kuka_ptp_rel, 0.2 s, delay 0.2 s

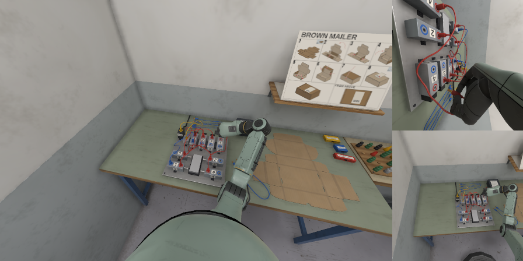R joints 25 35 82 59 -99 -127, 734 -83 127, 73 20 -66, -26 97 0, 1, tips 22 40 129, 25 67 131, 8 54 78, -14 51 69. Torso joints 634. Base. Head 7 46. Camera 110 8 755, 69 8 -72, 11 -99 0

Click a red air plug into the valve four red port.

PTP_REL {A1 -0.03, A2 -0.19, A3 -0.42, A4 -0.08, A5 0.34, A6 -0.51}
GRIP(0.0)
SET_thumb({thumb_x 0.4, thumb_y -1.8, thumb_z 1.0})
SET_index({index_x 0.1, index_y 1.1, index_z 0.1})
